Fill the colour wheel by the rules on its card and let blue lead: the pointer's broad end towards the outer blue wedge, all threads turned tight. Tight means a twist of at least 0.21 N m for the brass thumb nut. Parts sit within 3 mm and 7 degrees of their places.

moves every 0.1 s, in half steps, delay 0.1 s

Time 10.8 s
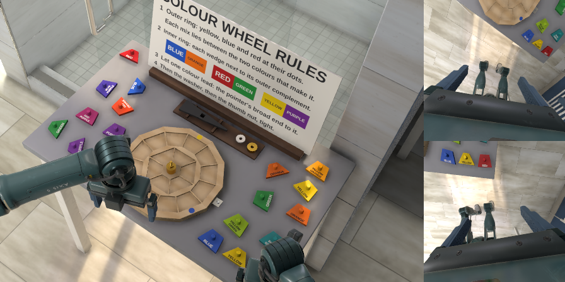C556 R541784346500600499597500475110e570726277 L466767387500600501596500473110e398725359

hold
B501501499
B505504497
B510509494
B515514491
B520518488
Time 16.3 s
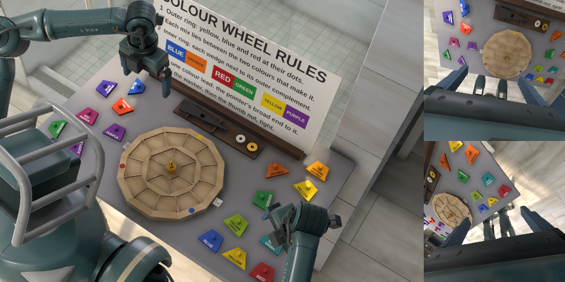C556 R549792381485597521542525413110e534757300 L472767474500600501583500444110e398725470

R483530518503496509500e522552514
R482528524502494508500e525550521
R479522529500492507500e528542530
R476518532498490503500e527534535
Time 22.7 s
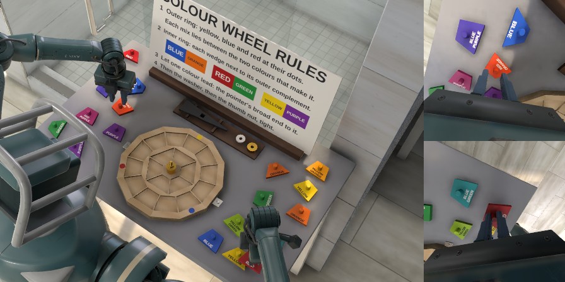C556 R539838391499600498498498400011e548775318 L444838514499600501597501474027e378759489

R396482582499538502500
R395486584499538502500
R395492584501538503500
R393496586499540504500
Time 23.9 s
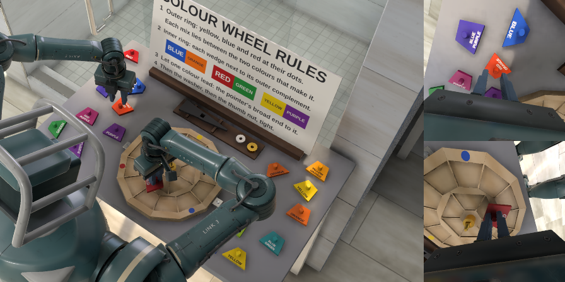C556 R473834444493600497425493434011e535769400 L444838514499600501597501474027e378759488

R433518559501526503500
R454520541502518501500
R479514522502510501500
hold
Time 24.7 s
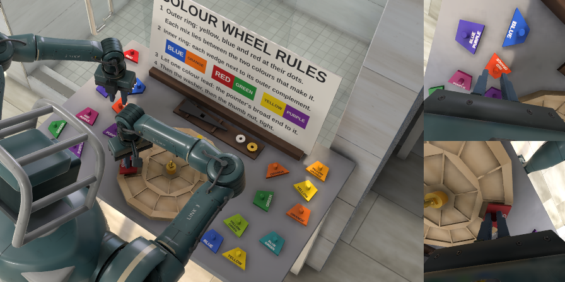C556 R457838457491600499413492451011e520773413 L444838514499600501597501474027e378759488

R509510504
R503512502
R502510501
R503508499
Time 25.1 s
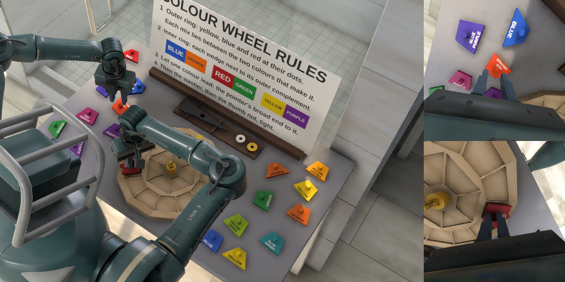C556 R459840458491600500413492452011e521774412 L444838514499600501597501474027e378759488

R508506498
R511504498
R507502500501500496500
R502504501500500488500e482486512
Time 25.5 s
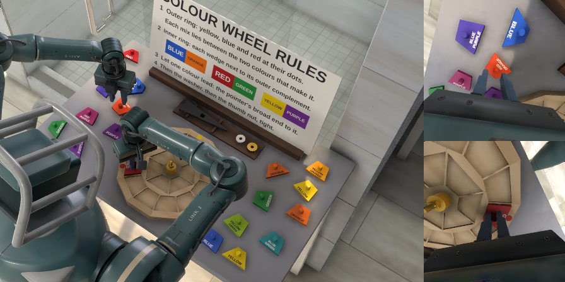C556 R460841458491600500413492452011e522774411 L444838514499600501597501474027e378759488

R500506500499500487500
R500506500499500490500
R500504500499500494500
R500502500499500497500
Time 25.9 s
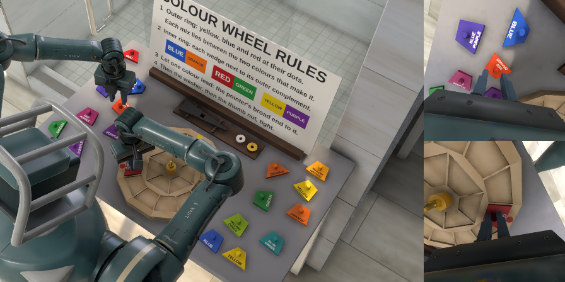C556 R460842458498600500412499452011e519772414 L444838514499600501597501474027e378759489

hold
hold
R500502500500500500515
hold
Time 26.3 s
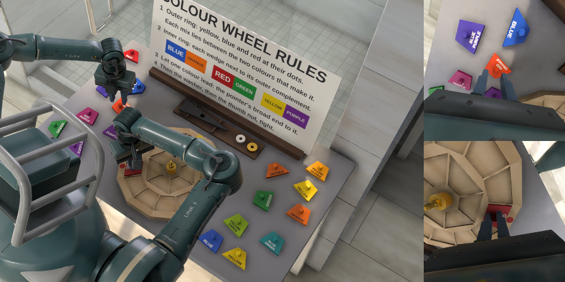C556 R460842458499600500412499452012e519772414 L444838514499600501597501474027e378759489

hold
hold
R497490498
R499472494
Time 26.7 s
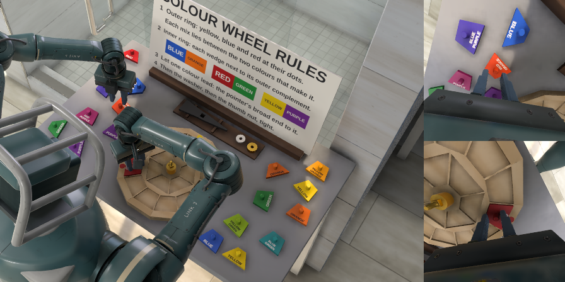C556 R460842458500600500412499452026e519772414 L444838514499600501597501474027e378759489

R520462480500504500500
R550470454500510500500
R572480435500516500500
R583488425500518500500
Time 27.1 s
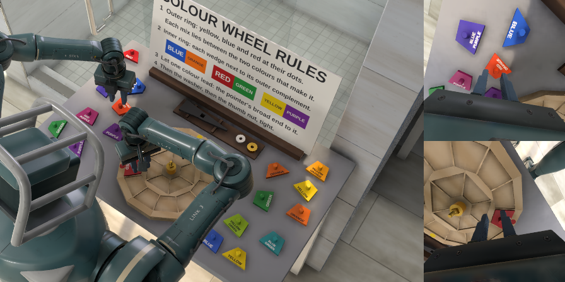C556 R467836452500600500410500456026e524768409 L444838514499600501597501474027e378759489

R586492420499518502500
R586494420499518502500
R589498420500518500500e565490394
R589500420498518499500
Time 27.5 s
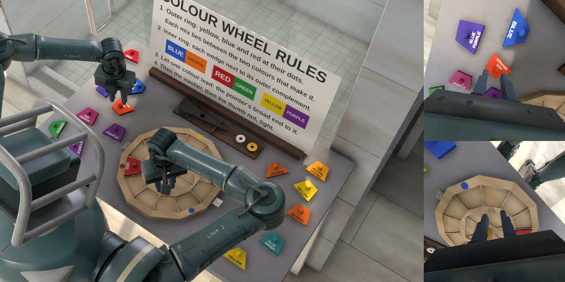C556 R485834435499600500405499469026e541766391 L444838514499600501597501474027e378759489

R587500418498518499500
R589504420498518499500
R584510423500516500500
R579514427499516502500
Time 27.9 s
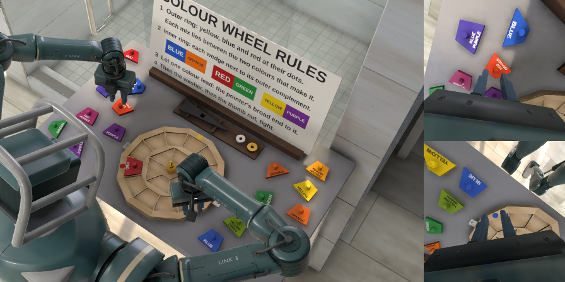C556 R504834418499600501402499481026e552767365 L444837514499600501597501474027e378759488

R563520441497514501500
R544524459498510499500
R524522478
R511512490
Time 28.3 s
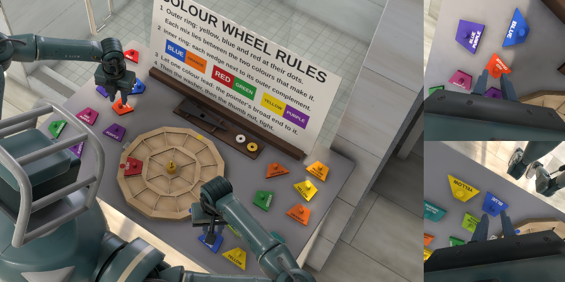C556 R515839406499600500400499490026e554771344 L444838514499600501597501474027e378759488

hold
hold
hold
R497520501e501502506
R497540501e502506508
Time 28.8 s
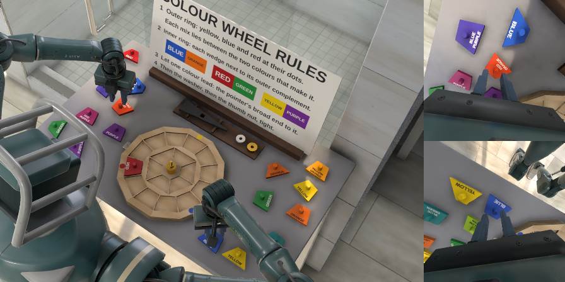C556 R516840406499600500401499490026e554772342 L444838514499600501597501474027e378759488

R498538499
R500522500
R500510500
hold
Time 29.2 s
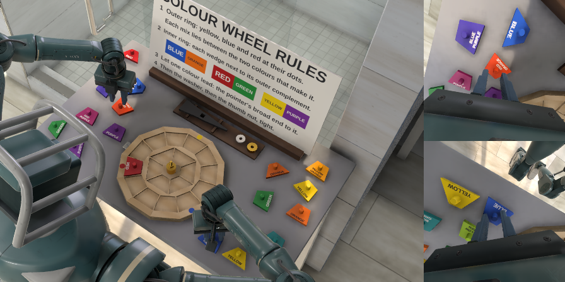C556 R516846406499600500400499490026e554773344 L444838514499600501597501474027e377760488

hold
R500506500500500500481
hold
hold
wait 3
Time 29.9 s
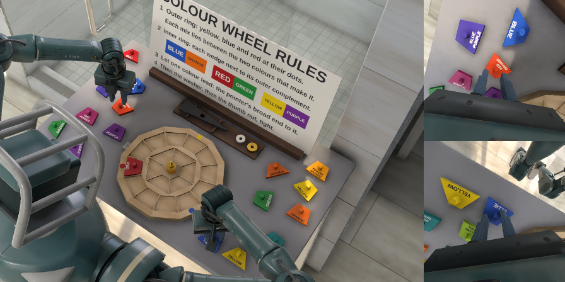C556 R516846406499600500400499490026e554773344 L444838514499600501597501474027e377760488

R500506500
hold
hold
hold
R495488508500490500500
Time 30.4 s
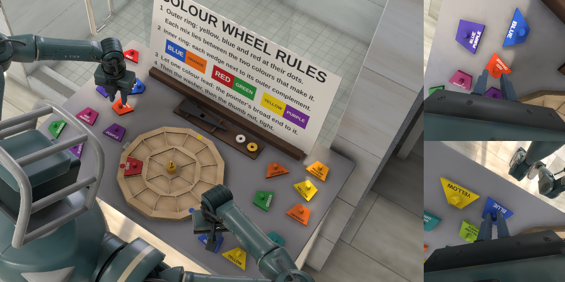C556 R516846406499600500400499490011e554773344 L444838514499600501597501474027e377760488

R485472519499476502500
R476464532497458501500
R470468542496446502500
R464474551494436501500
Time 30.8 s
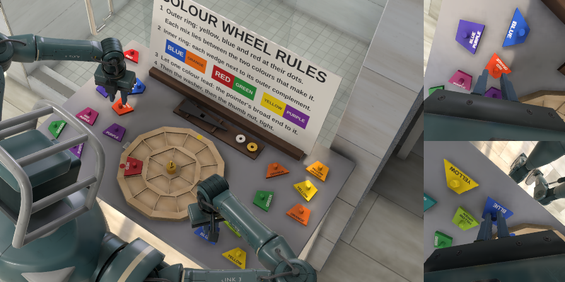C556 R512841411499600499405498468011e554771349 L444838514499600501597501474027e377760488

R462480551494432501500
R460486553494430501500e483480584
R463490552494432501500e478482581
R464496551496436499500e477494576
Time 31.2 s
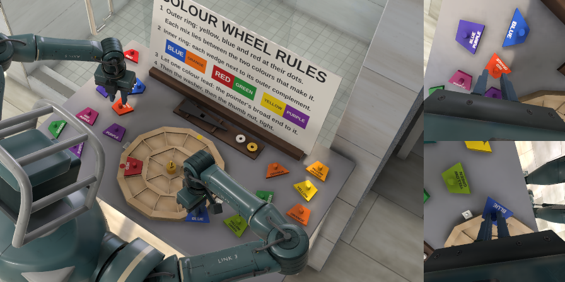C556 R504837422500600494432495426011e552768367 L444837514499600501597501474027e378759488

R468502546496440499500e474500569
R476510537498454499500e478504552
R484516525498468499500
R491510513500484500500
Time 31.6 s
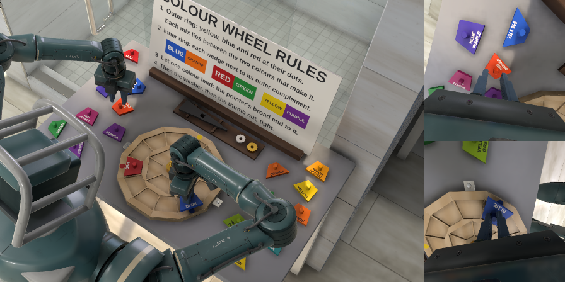C556 R498838431503600492465493406011e546767381 L444838514499600501597501474027e378759488

hold
hold
R501500498500500500500
R500502500
R500506500
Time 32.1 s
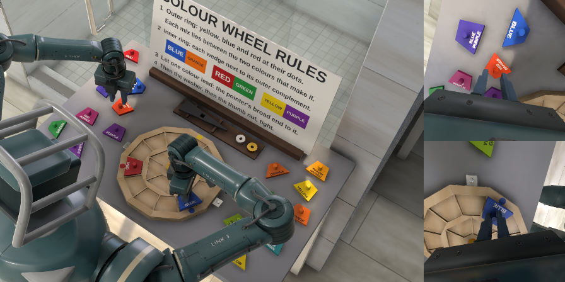C556 R497839432503600492470493405011e545768383 L444838514499600501597501474027e378759488

R498512499
R497512501
R498508503
R497504508
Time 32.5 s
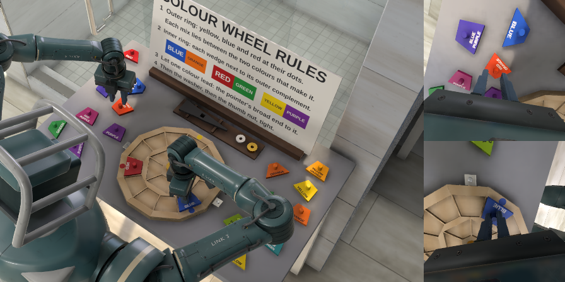C556 R497841432503600492470493405011e545769384 L444838514499600501597501474027e378759488

R496502509502498501500
R496502507505498503500
R499504502510500507500
R499506502512500508500
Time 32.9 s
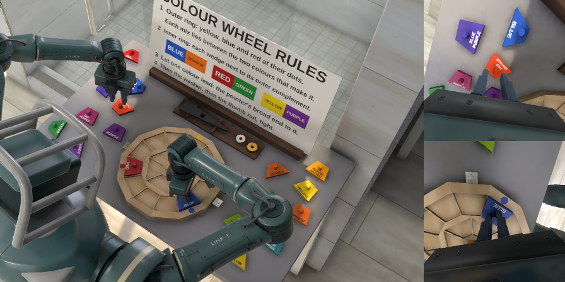C556 R497841433502600494471495405011e545769384 L444837514499600501597501474027e378759488

R500506500511500505500
R500504500
hold
hold
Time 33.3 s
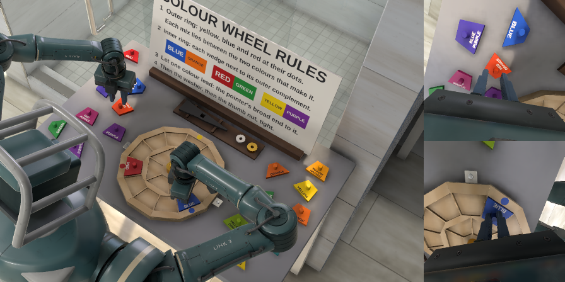C556 R497842433499600500471499404011e547770380 L444838514499600501597501474027e378759488

R500502500500500500515
hold
hold
hold
hold
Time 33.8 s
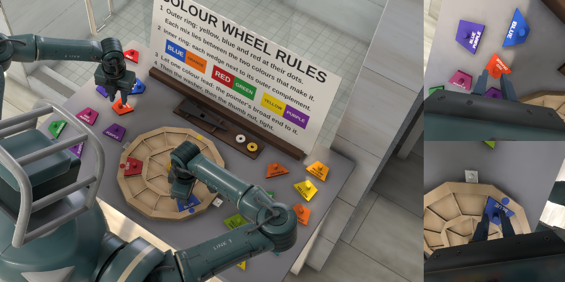C556 R497842433499600500471500404026e547770380 L444838514499600501597501474027e377759488

hold
R501490498
R506468499
R533456505500502500500
R574466511500504500500
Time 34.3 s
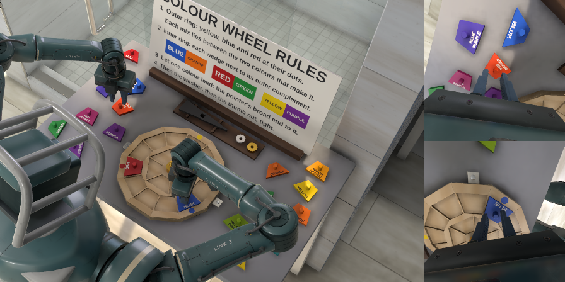C556 R498838433499600500471500404026e547769379 L444838514499600501597501474027e378760488

R610480515500506500500
R627488519500506500500
R631494519500504500500e512498460
R631498519500504500500
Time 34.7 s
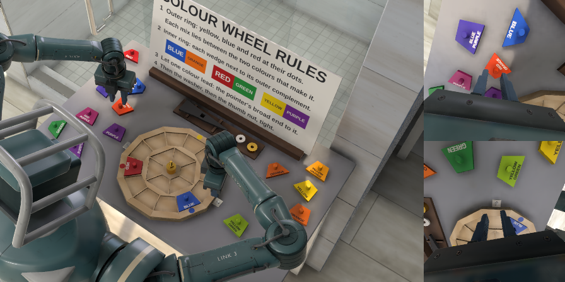C556 R521834437499600500467500406026e551768370 L444838514499600501597501474027e378759488

R631500519500506500500
R629502518500506500500
R631504519500506500500
R630506521499506497500
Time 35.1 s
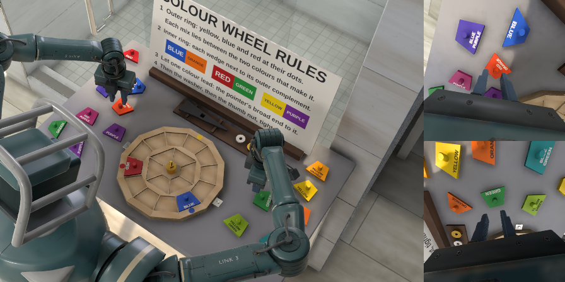C556 R550834440498600500463499407026e552769366 L444838514499600501597501474027e378759489

R624510519499504497500
R617512519501504498500
R597518516501504498500
R571520513
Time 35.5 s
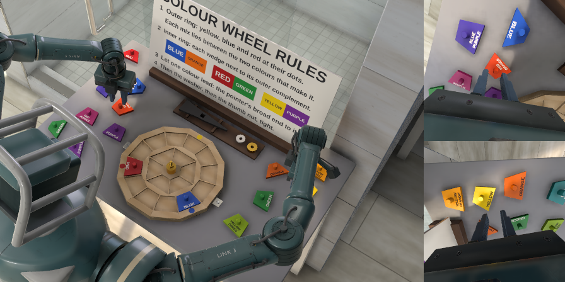C556 R576836444498600500460499409026e550772373 L444838514499600501597501474027e378759489

R542518509501502498500
hold
hold
R499500502
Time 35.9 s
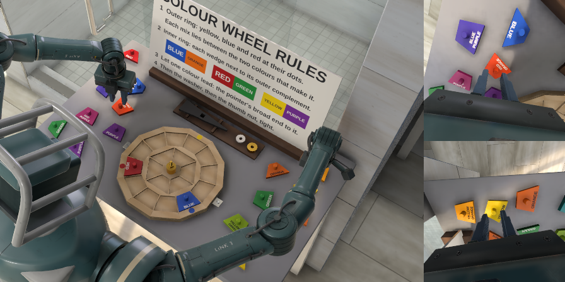C556 R583839445498600500459500409026e547775380 L444838514499600501597501474027e378759489

hold
R501514503
R501536503
R501542503
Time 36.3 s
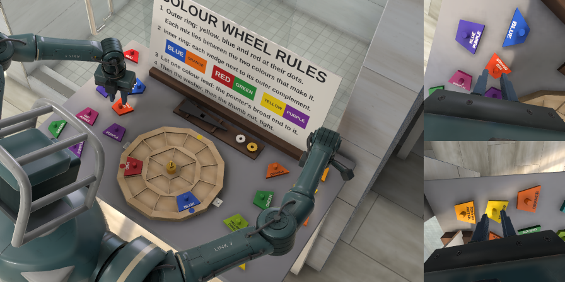C556 R583841446499600500459500409026e547776380 L444838514499600501597501474027e378759489

R502532501
R500516500
hold
R500502500
